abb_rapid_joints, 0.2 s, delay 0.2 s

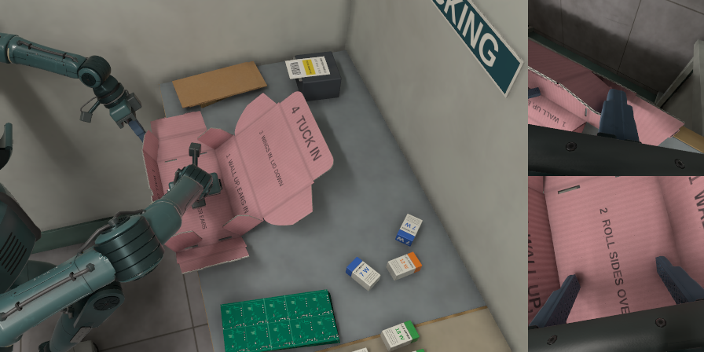R joints 106 -6 -132 74 -31 30 -45, 477 143 768, 1 50 -86, 100 -1 0, 94. L joints 111 95 -123 124 91 -53 30, 384 337 795, 35 -34 -87, 0 93 -36, 0. Torso joints 261. Base. Camera 438 -626 1821, 16 58 -80, 96 -28 -1
T_ROB_R: MoveAbsJ [106.3,-6.5,-132.5,74.0,-31.2,30.1,-45.0], vmax, fine, tool0;
T_ROB_R: g_MoveTo 94.4;
T_ROB_L: MoveAbsJ [111.2,94.8,-122.6,123.6,90.8,-53.1,30.4], vmax, fine, tool0;
T_ROB_L: g_MoveTo 0.0;
Set_torso [260.8];
Set_base [0.0,0.0,0.0];

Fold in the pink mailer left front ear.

T_ROB_R: MoveAbsJ [105.6,-7.7,-133.9,74.0,-31.9,28.3,-44.4], vmax, fine, tool0;
T_ROB_R: g_MoveTo 94.3;
T_ROB_L: MoveAbsJ [111.3,79.3,-120.0,115.3,97.1,-58.7,34.6], vmax, fine, tool0;
Set_torso [260.0];
Set_base [0.1,0.1,0.0];
